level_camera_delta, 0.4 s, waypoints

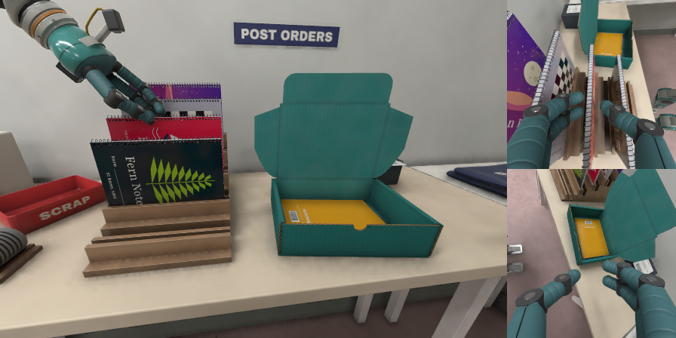R 336 1 190, -45 76 47, 20 -43 88, 30, tips 0 -24 145, 12 23 146, -12 23 146. L -185 33 362, 64 75 16, 13 11 -99, 22, tips 0 20 145, 12 -19 147, -12 -18 147. Base. Camera 1053, 0 36 93, 100 0 0

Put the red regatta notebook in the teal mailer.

R499499500500500500501t500500500i500500500m500500500 L523527506501500500485t500493501i500509500m500510500 B501501500
